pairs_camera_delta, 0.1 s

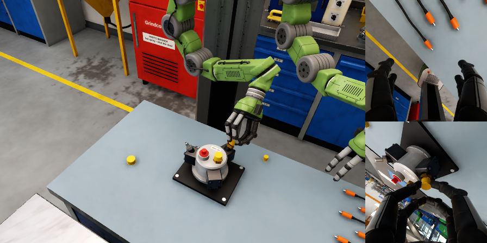R 178 65 886, -38 93 1, 85 34 41, 13, tips 18 -14 146, 18 15 146, -18 5 142, -18 -5 142. L 544 147 865, -1 73 68, -94 22 -25, 126, tips 18 74 147, 18 -74 147, -18 -74 147, -18 74 147. Base. Camera 1684, 1 -73 -69

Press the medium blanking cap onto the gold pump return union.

R: position x=-3 y=+6 z=+3 rotation rx=+0.1 ry=+0.0 rz=+0.0 grip=-13 thumb thumb_x=+0 thumb_y=+27 thumb_z=-15 index index_x=+0 index_y=-38 index_z=-23 middle middle_x=+0 middle_y=-27 middle_z=-17 ring ring_x=+0 ring_y=+27 ring_z=-17 | L: position x=+0 y=+0 z=+0 | base forward=+0 left=+0 turn_left=+0.0
